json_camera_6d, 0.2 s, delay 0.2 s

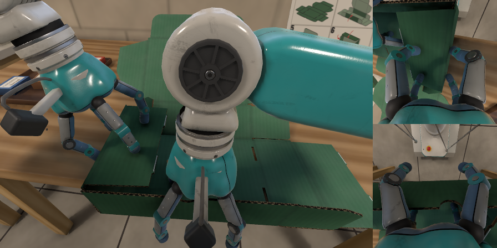R 18 121 269, -1 82 58, -63 -45 63, 111, tips 0 -62 123, 62 0 123, 0 62 123, -62 0 123. L -105 17 288, 31 71 63, -70 62 -36, 75, tips 0 44 123, 44 0 123, 0 -44 123, -44 0 123. Base. Head 7 42. Camera 1049, 0 -75 -67
{"right": {"position": [0.018, 0.121, 0.269], "rotation": [-0.775, 0.360, -0.519, -0.632, -0.452, 0.629], "gripper": 0.111, "thumb": [0.000, -0.062, 0.123], "index": [0.062, 0.000, 0.123], "middle": [0.000, 0.062, 0.123], "ring": [-0.062, 0.000, 0.123]}, "left": {"position": [-0.105, 0.017, 0.288], "rotation": [0.649, 0.326, -0.688, -0.695, 0.622, -0.361], "gripper": 0.075, "thumb": [0.000, 0.044, 0.123], "index": [0.044, 0.000, 0.123], "middle": [0.000, -0.044, 0.123], "ring": [-0.044, 0.000, 0.123]}, "base": [0.000, 0.000, 0.000], "head": [0.122, 0.731]}

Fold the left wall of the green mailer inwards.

{"right": {"position": [0.021, 0.126, 0.277], "rotation": [-0.775, 0.267, -0.573, -0.632, -0.359, 0.687], "gripper": 0.095, "thumb": [0.000, -0.062, 0.124], "index": [0.062, 0.000, 0.123], "middle": [0.000, 0.057, 0.124], "ring": [-0.051, 0.000, 0.126]}, "left": {"position": [-0.105, 0.019, 0.292], "rotation": [0.648, 0.324, -0.689, -0.699, 0.613, -0.369], "gripper": 0.075, "thumb": [0.000, 0.044, 0.123], "index": [0.044, 0.000, 0.123], "middle": [0.000, -0.045, 0.123], "ring": [-0.044, 0.000, 0.123]}, "base": [0.000, 0.000, 0.000], "head": [0.122, 0.731]}
